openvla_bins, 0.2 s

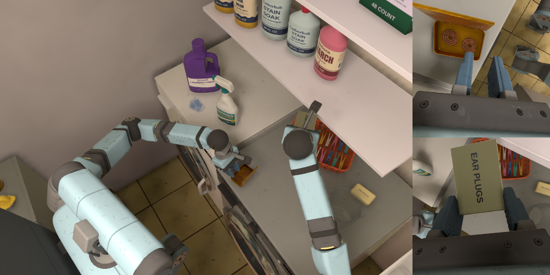R 294 -11 1032, 33 -17 93, 93 24 -28, 60. L 103 128 1317, 35 69 63, -67 66 -35, 24. Camera 1275, -11 -54 -83

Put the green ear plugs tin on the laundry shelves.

147 112 110 130 140 147 136 126 130 127 131 131 132 65
